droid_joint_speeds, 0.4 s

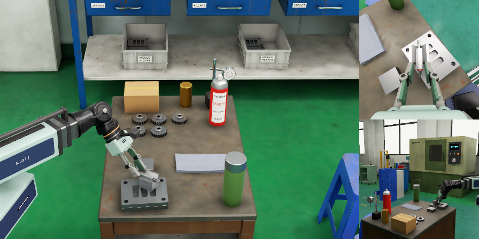R joints -63 87 19 16 -38 -78 -100, 412 415 81, 62 -12 -78, -20 -98 0, 26. Torso joints 578. Base. Camera 912 -866 1263, -22 78 -58, 96 28 1

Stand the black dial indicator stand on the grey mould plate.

[0.00, 0.08, 0.002, 0.002, 0.01, -0.06, -0.06, 0.69, 0.000, 0.000, 0.000, 0.000]
